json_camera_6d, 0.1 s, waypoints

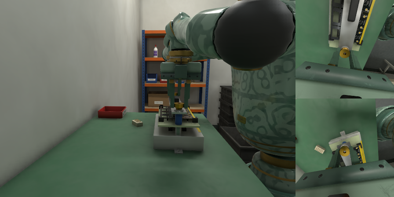R 109 -23 771, 0 99 17, 98 3 -17, 29. L 93 16 551, -1 99 17, 99 3 -13, 29. Base. Camera 249, 0 -99 -17
{"right": {"position": [0.109, -0.023, 0.771], "rotation": [0.177, -0.169, 0.970, 0.984, 0.029, -0.175], "gripper": 0.029}, "left": {"position": [0.093, 0.016, 0.551], "rotation": [0.135, -0.168, 0.977, 0.991, 0.030, -0.131], "gripper": 0.029}, "base": [0.000, 0.000, 0.000]}

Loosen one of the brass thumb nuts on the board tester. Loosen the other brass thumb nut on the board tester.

{"right": {"position": [0.110, -0.022, 0.771], "rotation": [0.048, -0.172, 0.984, 0.999, 0.006, -0.048], "gripper": 0.000}, "left": {"position": [0.094, 0.015, 0.551], "rotation": [0.004, -0.170, 0.985, 1.000, 0.007, -0.003], "gripper": 0.000}, "base": [0.000, 0.000, 0.000]}
